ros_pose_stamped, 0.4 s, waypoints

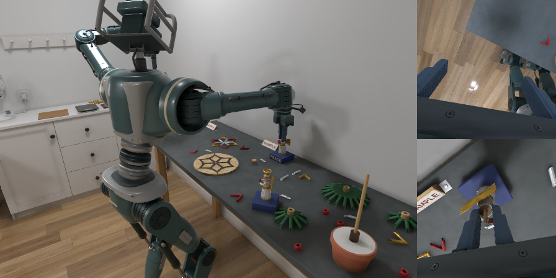R 595 -247 116, 1 -1 -100, -53 -85 0, 19. L 338 441 412, 0 0 -100, 0 -100 0, 110. Base. Camera -477 -837 594, 65 66 -37, 70 -71 -3
right_pose: {position: {x: 0.5949, y: -0.2475, z: 0.1157}, orientation: {x: 0.961, y: -0.276, z: 0.004, w: 0.002}}
right_gripper: {position: 0.0187}
left_pose: {position: {x: 0.3376, y: 0.4409, z: 0.4124}, orientation: {x: -1.000, y: 0.000, z: 0.000, w: 0.000}}
left_gripper: {position: 0.1100}
base: {forward: 0.0000, left: 0.0000, turn_left: 0.000}

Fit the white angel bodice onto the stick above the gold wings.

right_pose: {position: {x: 0.5947, y: -0.2476, z: 0.1147}, orientation: {x: 0.961, y: -0.276, z: 0.004, w: 0.002}}
right_gripper: {position: 0.0337}
left_pose: {position: {x: 0.3378, y: 0.4408, z: 0.4124}, orientation: {x: -1.000, y: 0.000, z: 0.000, w: 0.000}}
base: {forward: -0.0001, left: 0.0001, turn_left: 0.000}
